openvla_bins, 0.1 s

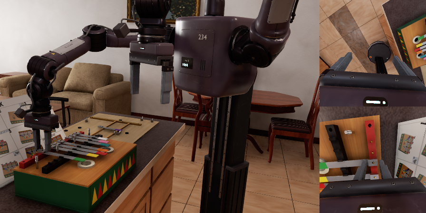R -417 144 1045, -5 97 23, -95 -12 30, 34. L -26 -31 704, -5 97 24, -63 -21 75, 110. Base. Camera 548, 5 -97 -24

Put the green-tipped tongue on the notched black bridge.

129 119 133 128 128 128 78 128 128 128 128 128 128 255 128 128 128
